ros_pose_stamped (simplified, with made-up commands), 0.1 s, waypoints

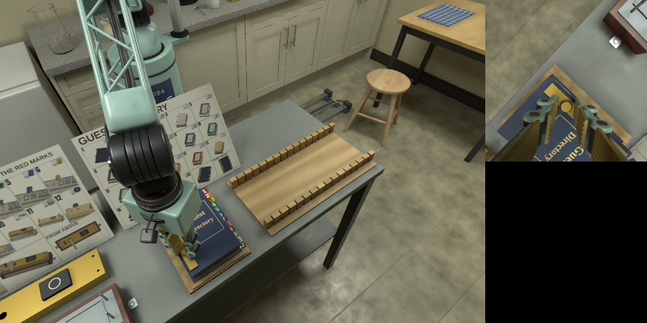R 953 -273 947, 0 0 -100, -81 -59 0, 29. Base. Camera 1310 -313 1618, -56 36 -74, 57 82 -4
pose: {position: {x: 0.9532, y: -0.2729, z: 0.9468}, orientation: {x: -0.890, y: 0.455, z: -0.001, w: 0.001}}
gripper: {position: 0.0288}
base: {forward: 0.0000, left: 0.0000, turn_left: 0.000}

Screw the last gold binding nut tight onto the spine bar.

pose: {position: {x: 0.9530, y: -0.2728, z: 0.9479}, orientation: {x: -0.975, y: 0.223, z: 0.003, w: 0.000}}
base: {forward: 0.0000, left: -0.0004, turn_left: 0.000}
